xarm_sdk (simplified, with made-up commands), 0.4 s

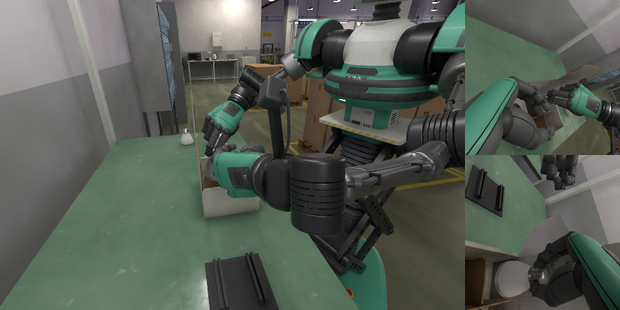R 546 -91 173, 38 -25 -89, 75 64 15, 19, tips 15 26 125, 23 61 126, 7 60 125, -10 43 56, -22 42 51. L 566 69 247, -68 -71 -16, -72 62 31, 22, tips 15 -28 125, 24 -65 125, 6 -65 125, -10 -41 66, -21 -39 60. Base. Camera 783 386 422, -47 -77 -44, -85 53 -2
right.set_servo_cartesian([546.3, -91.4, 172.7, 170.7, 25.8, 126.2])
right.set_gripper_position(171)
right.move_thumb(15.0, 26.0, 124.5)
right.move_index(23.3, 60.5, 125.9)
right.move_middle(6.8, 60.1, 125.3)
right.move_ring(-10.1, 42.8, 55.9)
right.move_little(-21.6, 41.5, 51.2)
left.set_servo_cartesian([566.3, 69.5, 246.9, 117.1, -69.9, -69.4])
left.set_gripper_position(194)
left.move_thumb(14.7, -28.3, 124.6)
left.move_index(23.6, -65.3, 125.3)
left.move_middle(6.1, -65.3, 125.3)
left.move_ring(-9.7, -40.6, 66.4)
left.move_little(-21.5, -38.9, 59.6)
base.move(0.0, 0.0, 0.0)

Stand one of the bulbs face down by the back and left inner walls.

right.set_servo_cartesian([549.4, -93.0, 117.5, 170.9, 25.3, 126.3])
right.set_gripper_position(39)
right.move_thumb(17.4, 41.7, 120.4)
right.move_index(21.3, 48.1, 121.7)
right.move_middle(6.7, 56.9, 124.1)
right.move_ring(-10.6, 42.6, 55.9)
right.move_little(-21.1, 41.0, 51.6)
left.set_servo_cartesian([566.5, 69.3, 246.7, 117.0, -69.9, -69.4])
left.move_thumb(14.3, -28.2, 124.5)
left.move_index(23.4, -65.4, 125.3)
left.move_middle(6.1, -65.4, 124.9)
left.move_ring(-9.8, -40.6, 65.8)
left.move_little(-21.1, -39.4, 59.3)
